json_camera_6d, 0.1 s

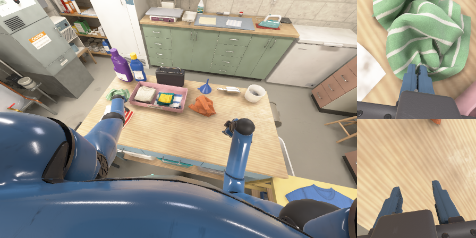R 301 60 728, 10 12 99, 62 -78 3, 51. L -495 -146 1029, -35 -6 93, 84 -47 29, 6. Base. Camera 816, 0 -53 -85
{"right": {"position": [0.301, 0.060, 0.728], "rotation": [-0.777, -0.612, 0.148, 0.622, -0.782, 0.033], "gripper": 0.051}, "left": {"position": [-0.495, -0.146, 1.029], "rotation": [-0.419, -0.882, -0.215, 0.837, -0.467, 0.285], "gripper": 0.006}, "base": [0.000, 0.000, 0.000]}

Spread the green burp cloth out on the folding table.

{"right": {"position": [0.301, 0.059, 0.728], "rotation": [-0.777, -0.612, 0.148, 0.622, -0.782, 0.034], "gripper": 0.051}, "left": {"position": [-0.495, -0.144, 1.031], "rotation": [-0.419, -0.884, -0.207, 0.837, -0.465, 0.289], "gripper": 0.005}, "base": [0.000, 0.000, 0.000]}
